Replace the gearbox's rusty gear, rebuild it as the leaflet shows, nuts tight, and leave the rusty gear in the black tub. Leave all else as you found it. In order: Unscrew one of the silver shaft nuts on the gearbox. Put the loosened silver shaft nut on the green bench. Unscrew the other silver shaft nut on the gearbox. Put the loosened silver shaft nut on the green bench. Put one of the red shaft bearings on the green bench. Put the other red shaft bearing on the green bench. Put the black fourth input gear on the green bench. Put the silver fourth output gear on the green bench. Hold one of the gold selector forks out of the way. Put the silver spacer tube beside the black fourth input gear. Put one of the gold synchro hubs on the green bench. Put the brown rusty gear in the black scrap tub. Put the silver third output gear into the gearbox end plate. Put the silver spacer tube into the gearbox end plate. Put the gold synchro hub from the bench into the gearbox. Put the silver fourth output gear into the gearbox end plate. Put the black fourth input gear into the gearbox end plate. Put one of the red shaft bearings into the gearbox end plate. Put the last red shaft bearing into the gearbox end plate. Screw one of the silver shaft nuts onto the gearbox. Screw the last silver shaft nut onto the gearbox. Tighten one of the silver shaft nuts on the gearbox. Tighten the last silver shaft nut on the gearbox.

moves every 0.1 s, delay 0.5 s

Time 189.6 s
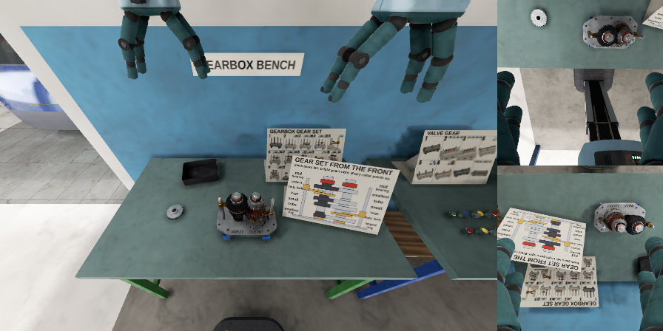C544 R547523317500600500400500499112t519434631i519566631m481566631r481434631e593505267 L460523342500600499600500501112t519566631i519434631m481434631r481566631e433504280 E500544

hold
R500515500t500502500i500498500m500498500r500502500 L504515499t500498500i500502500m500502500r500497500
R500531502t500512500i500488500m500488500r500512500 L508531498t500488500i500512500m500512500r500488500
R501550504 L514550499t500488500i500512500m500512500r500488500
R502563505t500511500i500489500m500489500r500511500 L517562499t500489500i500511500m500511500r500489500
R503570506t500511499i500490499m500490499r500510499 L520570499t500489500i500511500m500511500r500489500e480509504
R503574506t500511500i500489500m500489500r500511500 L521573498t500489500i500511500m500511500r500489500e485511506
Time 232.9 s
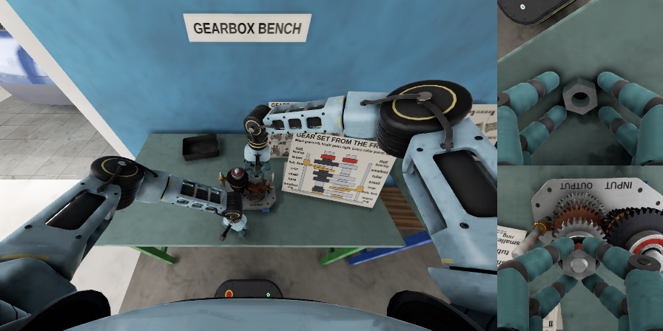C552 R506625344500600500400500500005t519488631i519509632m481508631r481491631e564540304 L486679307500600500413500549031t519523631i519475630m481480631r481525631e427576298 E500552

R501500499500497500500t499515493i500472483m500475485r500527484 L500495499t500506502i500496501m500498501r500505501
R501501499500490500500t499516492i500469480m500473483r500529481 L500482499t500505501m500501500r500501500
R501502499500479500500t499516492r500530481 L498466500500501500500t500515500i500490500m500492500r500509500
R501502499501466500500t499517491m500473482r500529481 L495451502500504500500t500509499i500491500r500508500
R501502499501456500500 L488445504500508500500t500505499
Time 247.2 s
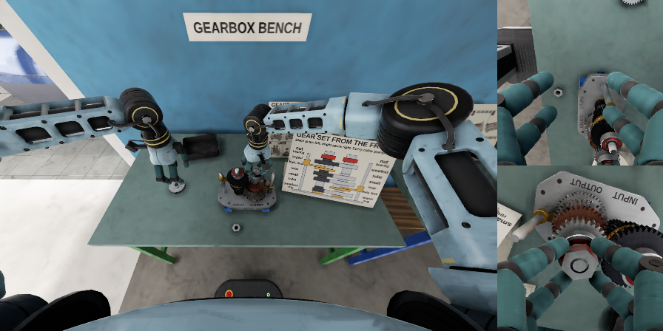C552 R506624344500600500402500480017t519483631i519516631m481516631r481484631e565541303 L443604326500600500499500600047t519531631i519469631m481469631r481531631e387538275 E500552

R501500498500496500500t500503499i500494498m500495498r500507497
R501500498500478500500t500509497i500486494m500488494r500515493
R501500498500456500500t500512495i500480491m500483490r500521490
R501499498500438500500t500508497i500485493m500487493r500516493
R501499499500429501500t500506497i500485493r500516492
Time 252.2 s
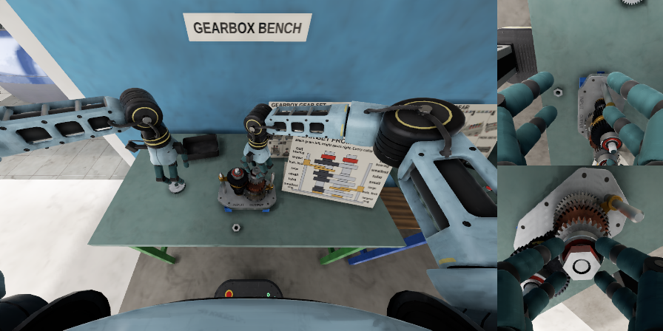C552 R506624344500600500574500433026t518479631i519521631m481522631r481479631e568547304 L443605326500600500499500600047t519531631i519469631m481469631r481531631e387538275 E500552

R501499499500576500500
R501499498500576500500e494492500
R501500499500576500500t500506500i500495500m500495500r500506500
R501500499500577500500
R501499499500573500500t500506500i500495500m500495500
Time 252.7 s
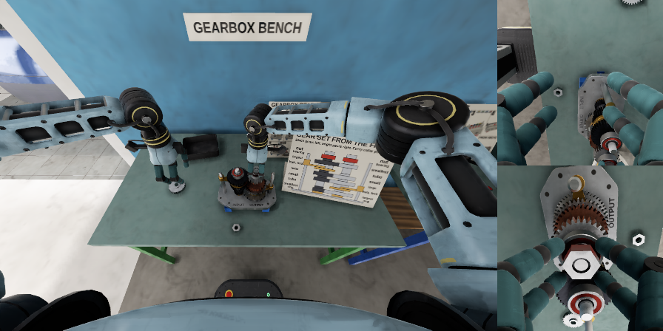C552 R506624344500600500492500400026t518479631i519521631m481522631r481479631e567544304 L443604326500600500499500600047t519531631i519469631m481469631r481531631e387538275 E500552

R501499499500554501500t500506500i500495500m500495500r500506500
R501499499500532501500t500501500i500495500m500495500r500506500
Ri500495500m500495500r500506500
Rt500499499i500495500m500495500r500506500
Ri500499500m500495500r500506500
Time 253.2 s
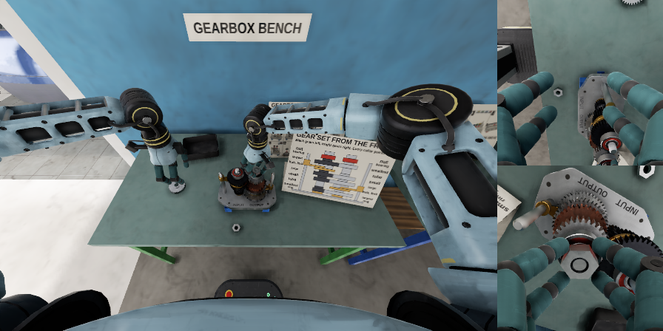C552 R506624344500600500407500462018t518483631i519518631m481518631r481483631e565542303 L443605326500600500499500600047t519531631i519469631m481469631r481531631e387538275 E500552

Rm500495500r500500499
R501499498500496500500m500495500
R501499498500477500500m500494500
R501499498500456500500t500505499i500491497m500493497r500510497
R501499499500438500500t500510496i500484493m500487492r500518493
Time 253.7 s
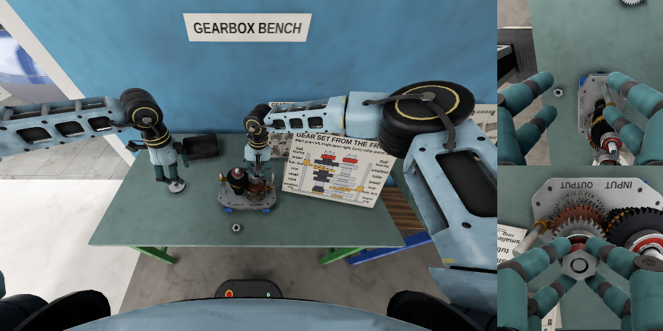C552 R506624344500600500400500499012t519484631i519512632m481512631r481489632e565540303 L443605326500600500499500600047t519531631i519469631m481469631r481531631e387538275 E500552

R501499499500429500500t500511496i500483492m500486491r500520492
R501499499500426500500t500510495i500483491m500485491r500519490
R501499499500424500500t500509496i500481491m500484491r500520490
R501499499501424500500t499509496i500480490m500483490r500521489
R501499499501424500500
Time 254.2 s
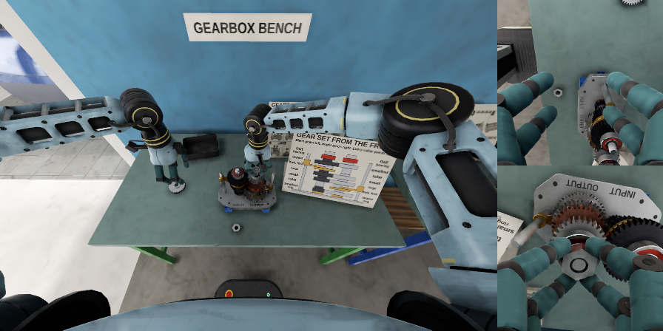C552 R506624344500600500403500474010t519485631i519511631m481507631r481490631e565541303 L443605326500600500499500600047t519531631i519469631m481469631r481531631e387538275 E500552

R501499499501424500500i500481490
R501499500500424500500e500504500
R501499500500424500500
R501499500500424500500
R501499500500424500500
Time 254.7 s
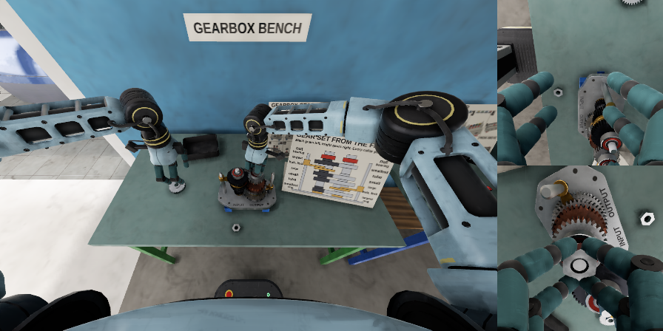C552 R506624344500600500468500405003t519490629i519510630m481505630r481493630e567544304 L443605326500600500499500600047t519531631i519469631m481469631r481531631e387538275 E500552

R501499500500424500500
R501499500500424501500
R501499500500424501500
R501499501500424501500
R500499501500424501500e500503500
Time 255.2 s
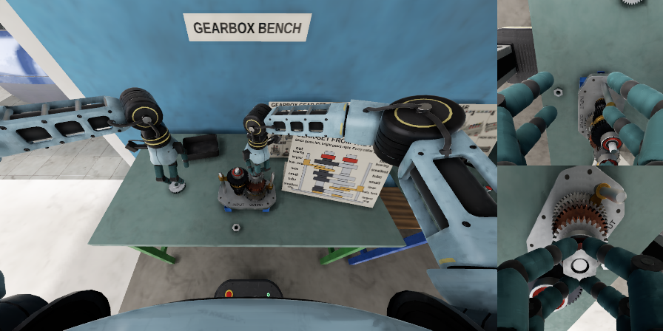C552 R506624344500600500563500422003t519490629i519510630m481505630r481493630e567546304 L443604326500600500499500600047t519531631i519469631m481469631r481531631e387538276 E500552

R500499501501423501500
R500499500501423501500
R499499500501424500500
R499499500500424500500
R499498500500424500500
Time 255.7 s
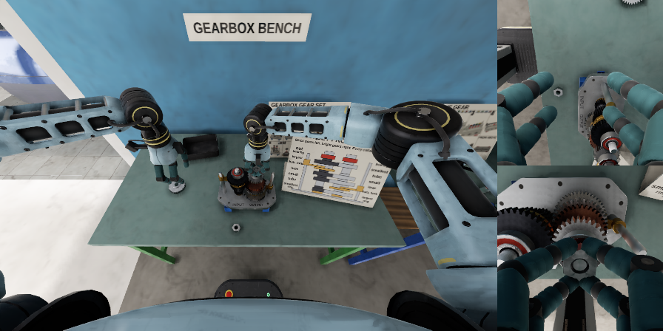C552 R506624344500600499599500511003t519490629i519510630m481505630r481493631e568548304 L443604326500600500499500600047t519531631i519469631m481469631r481531631e387538276 E500552

R499498500500424500500
R499499499500424500500
R499499499500427500500m500484491r500520489
R499499499500444500500t499503498i500488494m500491495r500512493
R499499499500469501500t499495501i500501499m500505500r500497499
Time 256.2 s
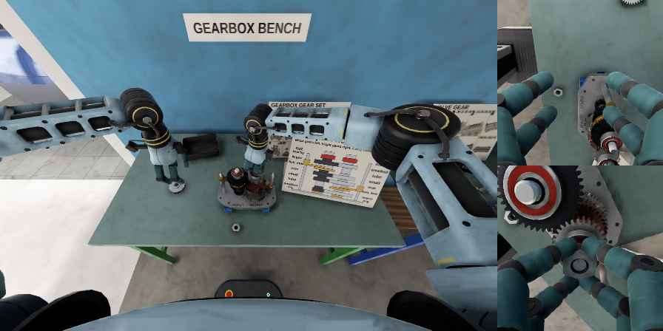C552 R506624344500600500552500585003t519490629i519509630m481505630r481493631e568549304 L443605326500600500499500600047t519531631i519469631m481469631r481531631e387538276 E500552

R499499499500506501500t499490502i500511500m500515501r500487500e497497500
R500499498500538500500t499490502i500512501m500517502r500486501
R500499498500560500500t500491502i500513502m500516502r500486501
R500499498500571500500t500496501i500506501m500507501r500492501
R501499499500574500500t500499500i500502500m500502500r500498500
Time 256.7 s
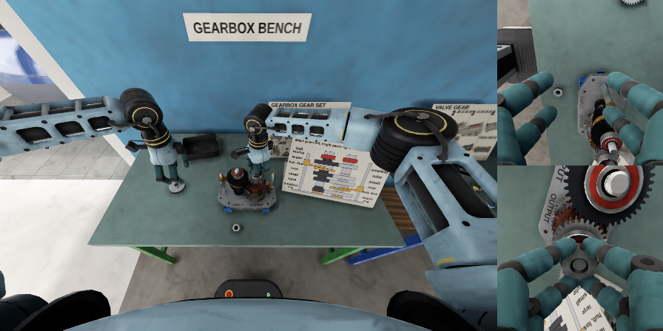C552 R506624344500600500455500589004t519489629i519509630m481505630r481493631e569551304 L443605326500600500499500600047t519531631i519469631m481469631r481531631e387538275 E500552

R502499499500576500500m500499500
R502499499500576500500t500501500i500499500r500502500
R501499498500577500500
R501500498500576500500
R500500498500576500500e497495500
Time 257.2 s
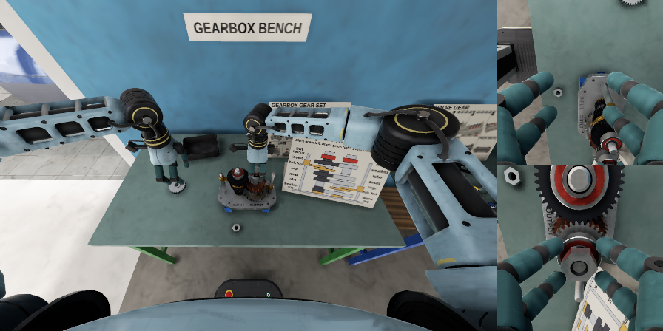C552 R506624344500600500508500600028t518478631i519522631m481522631r481477631e569550304 L443605326500600500499500600047t519531631i519469631m481469631r481531631e387538275 E500552

R501500499500576500500
R501499499500577500500
R501499499500577500500
R501499499500577500500
R501499498500576500500
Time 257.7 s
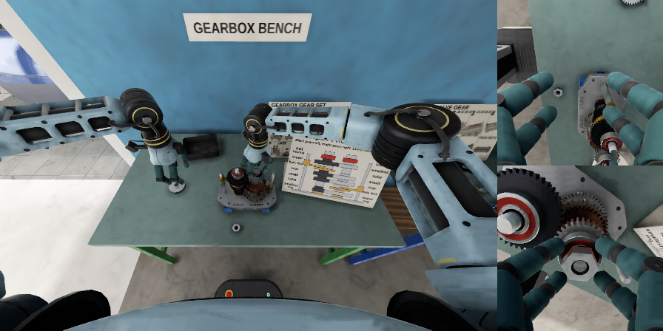C552 R506624344500600500589500546026t518479631i519521631m481521631r481479631e569549304 L443605326500600500499500600047t519531631i519469631m481469631r481531631e387538275 E500552

R501499499500576499500
R501499499500576499500e495494500
R501500499500576500500
R501499499500577500500
R501500498500577500500
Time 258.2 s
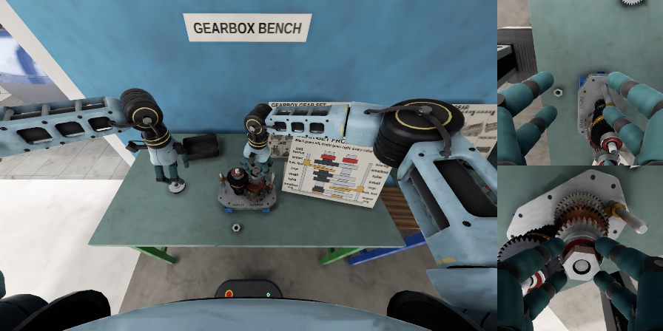C552 R506624344499600500586500449026t518479631i519521631m481521631r481479631e568547304 L443605326500600500499500600047t519531631i519469631m481469631r481531631e387538275 E500552

R501499498500577500500
R501499499500576500500
R501499499500576500500
R501499499500576500500t500506500i500495500m500494500r500506500e493492500
R501500499500576500500
